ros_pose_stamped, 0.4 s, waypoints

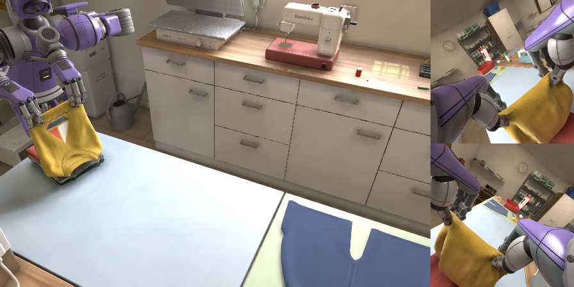R 559 -235 227, 21 9 -97, 93 28 23, 1, tips 21 34 125, 22 52 126, 8 49 125, -13 47 122. L 544 -105 227, 23 -5 -97, -97 4 -23, 3, tips 13 -33 125, 21 -50 125, 5 -52 127, -13 -49 123. Base. Camera 1596 -506 850, -56 56 -61, 71 70 0
right_pose: {position: {x: 0.5594, y: -0.2350, z: 0.2268}, orientation: {x: 0.593, y: 0.796, z: 0.102, w: 0.058}}
right_gripper: {position: 0.0015}
right_thumb: {thumb_x: 0.0214, thumb_y: 0.0336, thumb_z: 0.1253}
right_index: {index_x: 0.0215, index_y: 0.0516, index_z: 0.1261}
right_middle: {middle_x: 0.0080, middle_y: 0.0486, middle_z: 0.1253}
right_ring: {ring_x: -0.0127, ring_y: 0.0470, ring_z: 0.1220}
left_pose: {position: {x: 0.5436, y: -0.1050, z: 0.2274}, orientation: {x: -0.687, y: 0.717, z: -0.097, w: 0.067}}
left_gripper: {position: 0.0028}
left_thumb: {thumb_x: 0.0128, thumb_y: -0.0330, thumb_z: 0.1251}
left_index: {index_x: 0.0214, index_y: -0.0497, index_z: 0.1255}
left_middle: {middle_x: 0.0052, middle_y: -0.0518, middle_z: 0.1274}
left_ring: {ring_x: -0.0129, ring_y: -0.0494, ring_z: 0.1228}
base: {forward: 0.0000, left: 0.0000, turn_left: 0.000}

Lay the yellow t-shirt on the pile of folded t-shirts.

right_pose: {position: {x: 0.4803, y: -0.2446, z: 0.1294}, orientation: {x: 0.591, y: 0.792, z: 0.129, w: 0.087}}
right_gripper: {position: 0.0000}
right_thumb: {thumb_x: 0.0205, thumb_y: 0.0754, thumb_z: 0.1042}
right_index: {index_x: 0.0185, index_y: 0.0256, index_z: 0.1128}
right_middle: {middle_x: 0.0045, middle_y: 0.0381, middle_z: 0.1193}
right_ring: {ring_x: -0.0126, ring_y: 0.0476, ring_z: 0.1218}
left_pose: {position: {x: 0.4646, y: -0.1142, z: 0.1301}, orientation: {x: -0.681, y: 0.716, z: -0.119, w: 0.100}}
left_gripper: {position: 0.0000}
left_thumb: {thumb_x: 0.0205, thumb_y: -0.0745, thumb_z: 0.1040}
left_index: {index_x: 0.0183, index_y: -0.0254, index_z: 0.1127}
left_middle: {middle_x: 0.0055, middle_y: -0.0361, middle_z: 0.1192}
left_ring: {ring_x: -0.0124, ring_y: -0.0473, ring_z: 0.1218}
base: {forward: 0.0000, left: -0.0001, turn_left: 0.000}
